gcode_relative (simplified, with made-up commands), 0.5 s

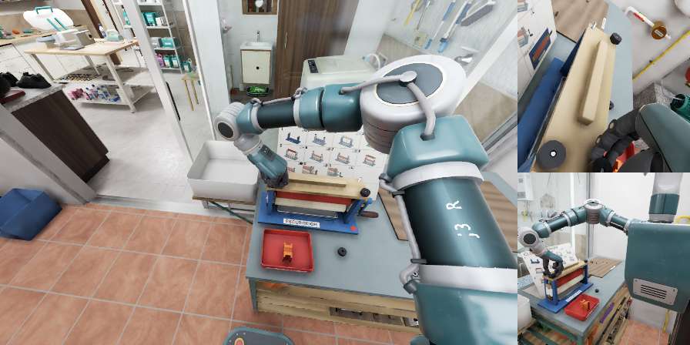R 506 24 198, 1 1 -100, -22 -98 -1, 17, tips 14 30 125, 24 60 125, 6 63 125, -10 43 56, -22 42 51. Base. Camera 135 12 622, 69 10 -72, 14 -99 0

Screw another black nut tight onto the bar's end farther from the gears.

G91 G1 X0.1 Y0.4 Z-0.2 A-0.1 B-0.1 C-17.1 S1.8
